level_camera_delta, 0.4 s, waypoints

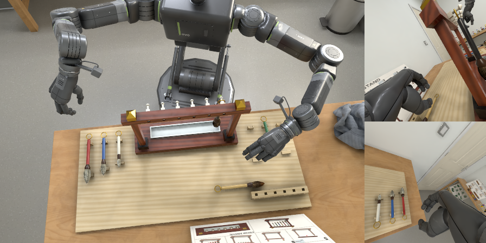R -372 837 437, 0 100 1, -57 1 -82, 25, tips 15 29 123, 23 68 125, 6 69 124, -10 40 65, -21 40 58. L 223 952 304, -53 81 -25, 62 58 53, 23, tips 15 -28 124, 23 -66 125, 6 -66 125, -10 -40 66, -22 -39 60. Base. Camera 1090, -1 91 41, 100 2 0

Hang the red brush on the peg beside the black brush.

R494580431500553500507t499495501i500502501m500501501r500500501l500500501 L500500500500500500499t500499500r501500500l501500500 B500500500
